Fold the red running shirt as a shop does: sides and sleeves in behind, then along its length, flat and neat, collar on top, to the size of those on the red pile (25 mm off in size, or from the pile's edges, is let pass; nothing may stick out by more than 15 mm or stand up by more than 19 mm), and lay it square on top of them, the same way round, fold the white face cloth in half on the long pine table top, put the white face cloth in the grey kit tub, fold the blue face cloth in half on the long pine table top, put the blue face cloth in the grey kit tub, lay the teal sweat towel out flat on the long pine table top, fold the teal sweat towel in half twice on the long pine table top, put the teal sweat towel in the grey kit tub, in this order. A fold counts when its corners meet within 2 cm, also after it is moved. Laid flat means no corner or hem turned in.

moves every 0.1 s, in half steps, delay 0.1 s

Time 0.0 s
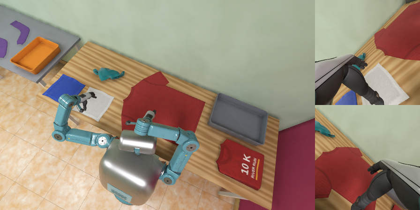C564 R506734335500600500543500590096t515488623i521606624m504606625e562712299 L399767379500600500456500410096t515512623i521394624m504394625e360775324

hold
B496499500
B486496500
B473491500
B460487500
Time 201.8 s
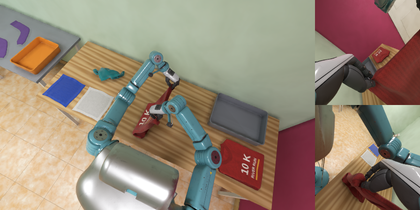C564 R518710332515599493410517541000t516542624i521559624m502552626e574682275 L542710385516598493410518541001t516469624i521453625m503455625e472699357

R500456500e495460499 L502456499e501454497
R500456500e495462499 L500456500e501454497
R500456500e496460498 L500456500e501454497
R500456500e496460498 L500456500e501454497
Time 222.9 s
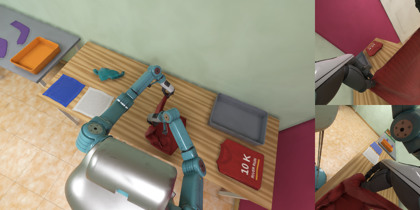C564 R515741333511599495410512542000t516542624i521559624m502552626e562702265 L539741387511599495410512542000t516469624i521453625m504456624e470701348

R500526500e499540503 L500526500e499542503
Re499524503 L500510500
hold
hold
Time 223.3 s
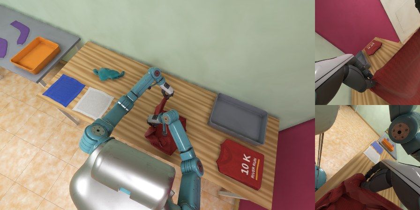C564 R515746333511599495410512542000t516542624i521559624m502552626e562710265 L539747387510599495410512542000t516469624i521453625m504456624e470709349

hold
hold
R500502500
hold
B498506500
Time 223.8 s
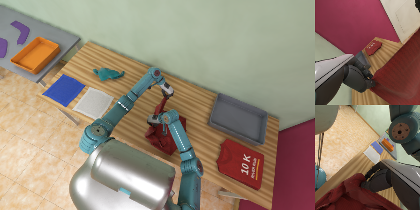C564 R515746333511599495410512542000t516542624i521559624m502552626e562710265 L539746387511599495410512542000t516469624i521453625m504456624e470708349

B494519500
B490534500
B486544500
B485548500
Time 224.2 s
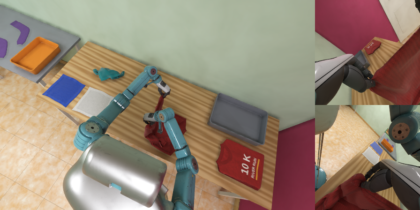C564 R506746337511599495410512542000t516542624i521559624m502552626e555710268 L530746391510599495410511542000t516469624i521453625m504456624e463708352

B487544500
B490532500
B495516500
hold
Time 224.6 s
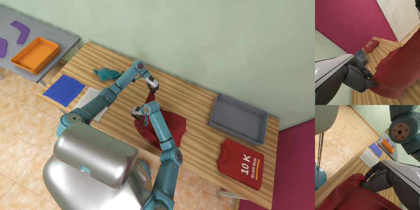C564 R489746345511599495410512542000t516542624i521559624m502552626e538710277 L513747399511599495410512542000t516469624i521453625m504456624e445708360

L507500496
hold
hold
hold
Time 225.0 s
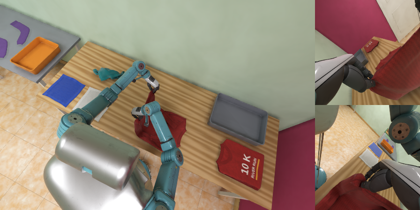C564 R490746345511599495410512542000t516542624i521559624m502552626e537710277 L514747399510599495410512542000t516469624i521453625m504456624e444708361

hold
hold
hold
hold
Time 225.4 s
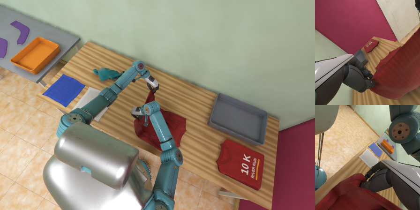C564 R490746345511599495410512542000t516542624i521559624m502552626e537710277 L514747399510599495410512542000t516469624i521453625m504456624e444708361

hold
hold
R500506500e500508500 L500506500e500506500
R500520500e498522501 L500520500e500520500
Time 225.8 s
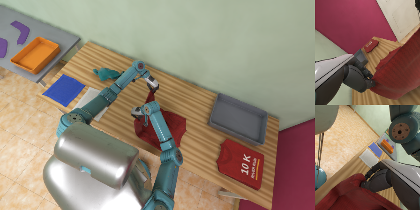C564 R490746345511599495410512542000t516542624i521559624m502552626e537710277 L514747399511599495410512542000t516469624i521453625m504456624e444708361

R500534500e498538501 L500536500e500536500
R500546500e497548499 L500548500e500546500
R500554500e497550499 L500554500e500548500
R500548500e500548500 L500548500e500546500
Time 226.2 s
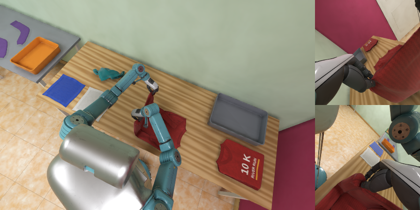C564 R490755345511599495410512542000t516542624i521559624m502552626e536717277 L514755399510599495410512542000t516469624i521453625m504456624e444715361

R500542500e501544502 L500542500e499544503
R500538500e501544502 L500538500e499544503
R500538500e502544503 L500538500e499544503
R500540500e502544503 L500540500e499546503
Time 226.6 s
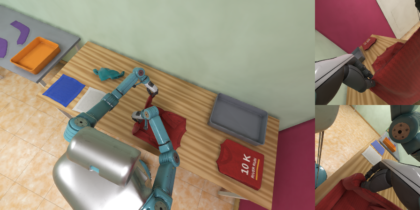C564 R490763345511599495410512542000t516542624i521559624m502552626e536727277 L514763399510599495410512542000t516469624i521453625m504456624e444725361

R500540500e504544502 L500540500e498546504
R500540500e504546502 L500540500e498546504
R500534500e503544505 L500532500e498546504
R500520500e503534505 L500520500e497536507
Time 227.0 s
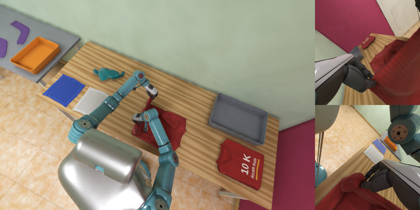C564 R490771345511599495410512542000t516542624i521559624m502552626e537736277 L514772399510599495410512542000t516469624i521453625m504456624e443735361

L500506500
hold
hold
hold
